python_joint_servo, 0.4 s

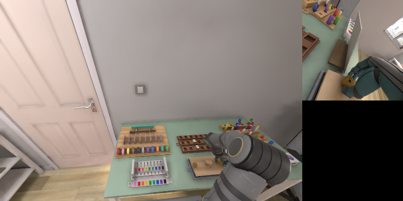R joints 61 27 28 118 113 -54 -52, 314 -309 62, 0 0 -100, -42 -91 0, 25, tips 12 19 105, 17 57 106, 3 58 106. Torso joints 510. Base. Camera 28 150 724, 84 -8 -53, -9 -100 0
arm.servo_j([1.067, 0.469, 0.485, 2.062, 1.964, -0.938, -0.903])
arm.gripper.move(0.025)
arm.move_thumb(0.012, 0.019, 0.105)
arm.move_index(0.017, 0.057, 0.106)
arm.move_middle(0.003, 0.058, 0.106)
torso.move(0.510)
base.move(0.000, 0.000, 0.000)

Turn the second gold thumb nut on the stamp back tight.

arm.servo_j([1.017, 0.566, 0.467, 1.905, 2.127, -1.139, -0.763])
arm.gripper.move(0.020)
arm.move_thumb(0.013, 0.020, 0.104)
arm.move_index(0.017, 0.053, 0.106)
arm.move_middle(0.003, 0.051, 0.105)
